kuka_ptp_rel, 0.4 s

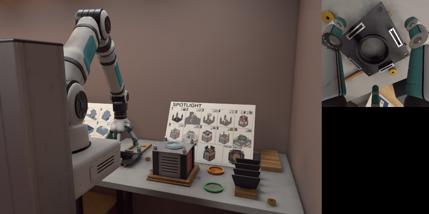R joints -15 44 94 0 41 -76, 612 154 863, 0 0 -100, -3 100 0, 158, tips 0 -90 146, 86 -28 146, 53 73 147, -53 73 146, -86 -28 146. Torso joints 703. Base. Camera -399 -443 1262, 92 36 -17, 36 -93 -1

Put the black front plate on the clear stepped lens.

PTP_REL {A1 0.09, A2 0.42, A3 0.09, A4 0.00, A5 -0.49, A6 -0.09}
